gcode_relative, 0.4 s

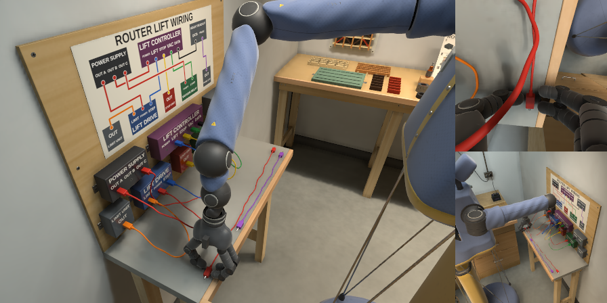R 577 267 5, 1 20 -98, -100 0 -1, 24, tips 0 -24 158, 15 22 159, -15 22 160. Base. Camera 332 683 768, 33 -74 -58, -91 -41 0

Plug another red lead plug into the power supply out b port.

G91 G1 X0.0 Y0.0 Z0.0 A0.0 B0.0 C0.0 S10.8
M100 (thumb) 0.0 4.4 0.0
M100 (index) 0.0 -5.5 -0.7
M100 (middle) 0.0 -5.0 0.0
